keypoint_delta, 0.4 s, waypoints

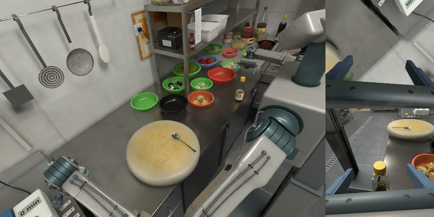R 536 674 1137, -47 37 -80, -87 -3 49, 110. L -432 565 350, -46 75 48, -86 -50 -5, 110. Camera 1715, -8 64 77, 99 12 0

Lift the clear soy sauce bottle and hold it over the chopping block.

R505510501494490497497498503 L500500500
